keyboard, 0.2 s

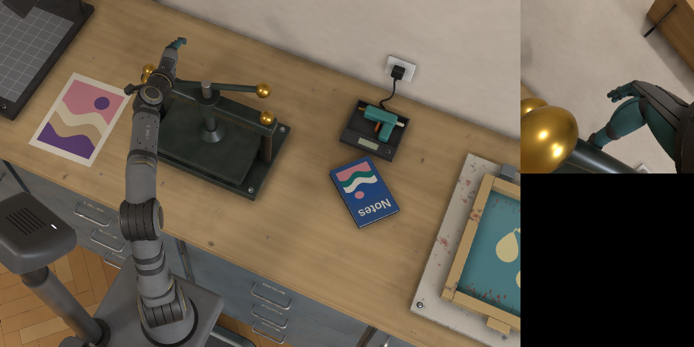R -212 1469 1059, 18 82 55, 25 -58 78, 81, tips 13 -10 103, 18 89 104, 3 90 105. Camera 2645, 1 90 44, 100 -1 0

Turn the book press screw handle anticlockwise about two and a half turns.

> a1 r1 s41 k2 j1
